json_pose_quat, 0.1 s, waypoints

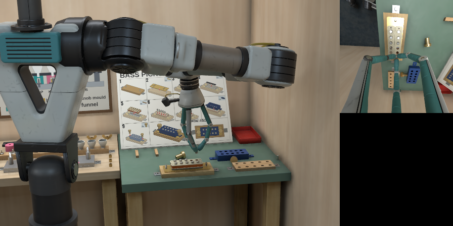R 450 -330 79, 4 -8 -100, 98 -21 5, 4, tips 0 -8 198, 8 5 199, -7 5 199. Base. Camera -1154 -473 653, 95 13 -27, 13 -99 -3
{"arm": {"position": [0.450, -0.330, 0.079], "rotation": [0.043, 0.779, 0.626, -0.012], "gripper": 0.004, "thumb": [0.000, -0.008, 0.198], "index": [0.008, 0.005, 0.199], "middle": [-0.007, 0.005, 0.199]}, "base": [0.000, 0.000, 0.000]}

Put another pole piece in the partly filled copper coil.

{"arm": {"position": [0.450, -0.312, 0.065], "rotation": [0.040, 0.794, 0.606, -0.015], "gripper": 0.002, "thumb": [0.000, 0.004, 0.195], "index": [-0.008, -0.004, 0.192], "middle": [0.008, -0.004, 0.192]}}
